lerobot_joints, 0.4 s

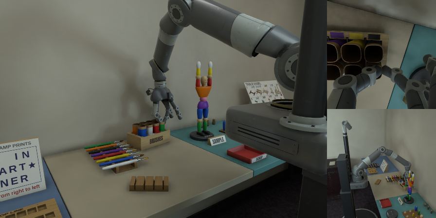R joints -32 57 -38 80 16 62 44, 711 65 111, 3 -9 -100, 29 -95 10, 0, tips 0 -10 175, 30 95 177, 0 9 177, -30 99 175. Torso joints 746. Base. Camera -312 593 403, 87 -45 -20, -46 -89 0
{"j1.pos": -31.6, "j2.pos": 56.7, "j3.pos": -38.0, "j4.pos": 80.1, "j5.pos": 15.7, "j6.pos": 62.3, "j7.pos": 44.4, "grip.pos": 0, "thumb_x.pos": 0.0, "thumb_y.pos": -10.3, "thumb_z.pos": 175.0, "index_x.pos": 30.3, "index_y.pos": 94.5, "index_z.pos": 176.6, "middle_x.pos": 0.0, "middle_y.pos": 8.8, "middle_z.pos": 177.2, "ring_x.pos": -30.3, "ring_y.pos": 99.0, "ring_z.pos": 175.0, "t1.pos": 746.3, "forward.pos": 0.0, "left.pos": 0.0, "turn_left.pos": 0.0}

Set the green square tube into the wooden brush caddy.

{"j1.pos": -31.6, "j2.pos": 56.7, "j3.pos": -38.0, "j4.pos": 80.1, "j5.pos": 15.7, "j6.pos": 62.3, "j7.pos": 44.4, "grip.pos": 3, "thumb_x.pos": 0.0, "thumb_y.pos": -15.5, "thumb_z.pos": 174.6, "index_x.pos": 30.3, "index_y.pos": 94.1, "index_z.pos": 176.8, "middle_x.pos": 0.0, "middle_y.pos": 13.5, "middle_z.pos": 177.0, "ring_x.pos": -30.3, "ring_y.pos": 98.9, "ring_z.pos": 175.1, "t1.pos": 746.2, "forward.pos": 0.1, "left.pos": 0.0, "turn_left.pos": 0.0}
